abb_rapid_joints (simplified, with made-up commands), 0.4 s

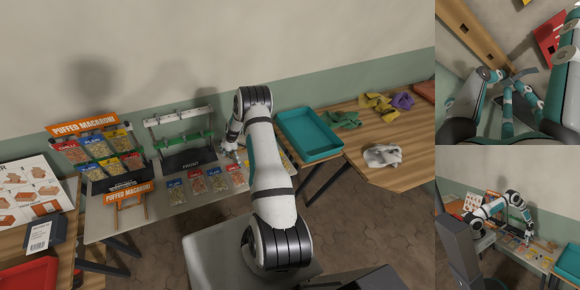R joints 14 68 85 13 20 -115, 646 -125 42, 16 4 -99, 1 100 4, 24, tips 0 -19 147, 113 -37 129, 11 16 147, -12 17 147, -112 -36 130. Torso joints 788. Base. Camera 14 161 1007, 57 -20 -79, -33 -94 0
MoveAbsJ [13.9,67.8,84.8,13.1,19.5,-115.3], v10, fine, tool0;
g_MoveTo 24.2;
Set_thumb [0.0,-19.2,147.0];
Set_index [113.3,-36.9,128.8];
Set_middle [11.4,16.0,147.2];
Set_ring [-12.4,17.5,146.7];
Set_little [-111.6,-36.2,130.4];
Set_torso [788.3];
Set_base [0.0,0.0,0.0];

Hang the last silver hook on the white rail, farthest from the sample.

g_MoveTo 0.0;
Set_thumb [0.0,1.3,136.3];
Set_index [111.3,-36.4,130.8];
Set_middle [-0.4,-0.3,137.4];
Set_ring [-1.7,2.2,138.1];
Set_little [-111.2,-36.0,130.2];
Set_base [-0.1,0.1,0.0];
